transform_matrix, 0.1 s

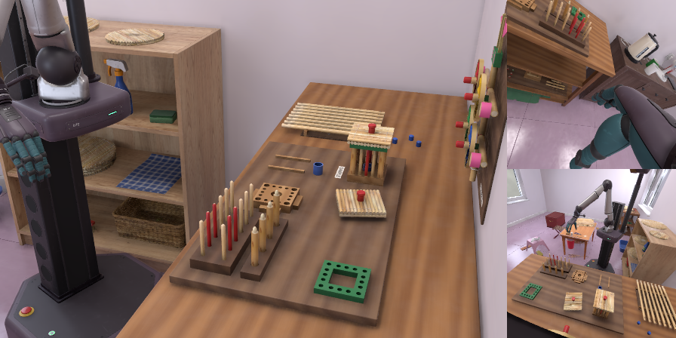R 367 -280 160, 0 0 -100, 100 0 0, 96, tips 15 -12 123, 21 106 124, 4 106 125, -13 107 122, -28 104 102. Base. Camera 1425 -772 684, -58 68 -45, 76 65 0
matrix: 0.000 1.000 -0.001 0.367 1.000 0.000 0.000 -0.280 0.000 -0.001 -1.000 0.160; gripper: 0.096; thumb: 0.015 -0.012 0.123; index: 0.021 0.106 0.124; middle: 0.004 0.106 0.125; ring: -0.013 0.107 0.122; little: -0.028 0.104 0.102
base: 0.000 0.000 0.000

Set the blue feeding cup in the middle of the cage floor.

matrix: 0.000 1.000 0.001 0.364 1.000 0.000 -0.001 -0.279 -0.001 0.001 -1.000 0.160
base: 0.010 -0.007 0.000
